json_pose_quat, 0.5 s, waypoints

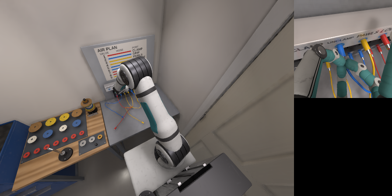R 750 15 202, 69 -35 -64, -72 -47 -52, 2, tips 0 -7 133, 112 -36 130, 8 7 135, -7 6 134, -112 -36 130. Base. Camera 12 153 880, 57 -29 -77, -45 -89 0
{"arm": {"position": [0.750, 0.015, 0.202], "rotation": [0.056, -0.746, 0.512, -0.422], "gripper": 0.002, "thumb": [0.000, -0.007, 0.133], "index": [0.112, -0.036, 0.130], "middle": [0.008, 0.007, 0.135], "ring": [-0.007, 0.006, 0.134], "little": [-0.112, -0.036, 0.130]}, "base": [0.000, 0.000, 0.000]}

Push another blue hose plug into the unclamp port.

{"arm": {"position": [0.741, 0.017, 0.205], "gripper": 0.024, "thumb": [0.000, -0.019, 0.133], "index": [0.113, -0.036, 0.129], "middle": [0.011, 0.019, 0.130], "ring": [-0.012, 0.019, 0.132], "little": [-0.113, -0.036, 0.129]}}
